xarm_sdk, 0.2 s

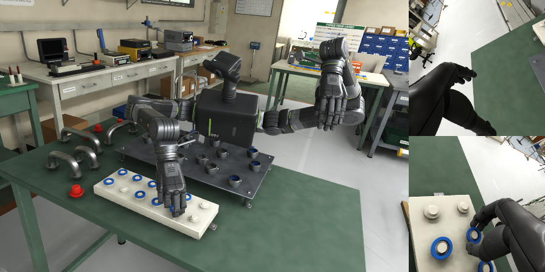R 722 -62 897, 0 0 -100, 87 50 0, 27, tips 15 25 125, 24 67 125, 6 67 126, -10 40 66, -22 39 59. L 473 315 1134, 0 0 -100, -100 0 0, 96, tips 15 12 123, 21 -106 124, 4 -106 125, -13 -107 122, -28 -104 102. Base. Camera 1306 93 1411, -89 -14 -43, -19 98 8
right.set_servo_cartesian([722.5, -62.1, 897.0, 180.0, -0.1, 119.8])
right.set_gripper_position(238)
right.move_thumb(14.7, 25.1, 124.7)
right.move_index(23.9, 66.6, 125.5)
right.move_middle(6.3, 67.2, 125.9)
right.move_ring(-10.1, 40.1, 65.9)
right.move_little(-21.7, 39.3, 59.1)
left.set_servo_cartesian([472.9, 315.5, 1134.5, 179.9, -0.2, -90.0])
left.set_gripper_position(850)
left.move_thumb(15.1, 12.0, 123.1)
left.move_index(21.1, -105.7, 124.2)
left.move_middle(4.0, -106.2, 125.3)
left.move_ring(-12.5, -106.9, 121.5)
left.move_little(-28.1, -104.4, 102.2)
base.move(0.0, 0.0, 0.0)

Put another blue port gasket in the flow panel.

right.set_servo_cartesian([722.4, -62.1, 896.7, 180.0, -0.1, 119.8])
right.set_gripper_position(94)
right.move_thumb(15.7, 35.3, 122.5)
right.move_index(23.2, 65.0, 124.5)
right.move_middle(6.3, 63.4, 123.8)
right.move_ring(-10.1, 40.1, 63.4)
right.move_little(-20.7, 39.3, 57.2)
left.set_servo_cartesian([473.0, 315.3, 1134.4, 179.9, -0.1, -90.0])
base.move(0.1, 0.0, 0.0)
